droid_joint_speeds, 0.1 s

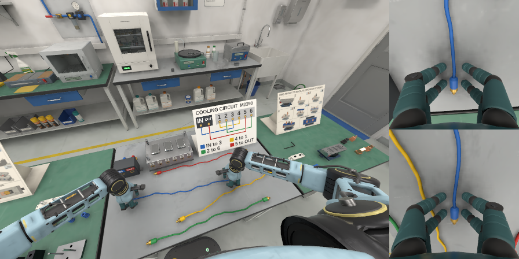R joints 20 58 -55 104 51 -71 45, 369 -288 15, 0 0 -100, 100 -6 0, 27, tips 19 -21 131, 19 22 131, -19 22 131, -19 -22 131. L joints 42 48 -77 96 55 -70 46, 410 218 15, 0 0 -100, -100 9 0, 27, tips 19 22 131, 19 -22 131, -19 -21 131, -19 22 131. Torso joints 833. Base. Camera 131 -22 715, 67 -19 -71, -27 -96 0

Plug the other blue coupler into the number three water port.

[-0.01, 0.00, -0.01, 0.00, -0.01, 0.01, 0.01, 0.80, 0.000, 0.049, -0.003, 0.000, -0.046, -0.001, 0.000, -0.047, -0.002, 0.000, 0.047, -0.002, 0.00, 0.00, 0.00, 0.00, 0.00, 0.00, 0.00, 0.81, 0.000, -0.054, -0.001, 0.000, 0.046, -0.001, 0.000, 0.050, -0.001, 0.000, -0.047, -0.002, 0.000, 0.000, 0.000, 0.00]
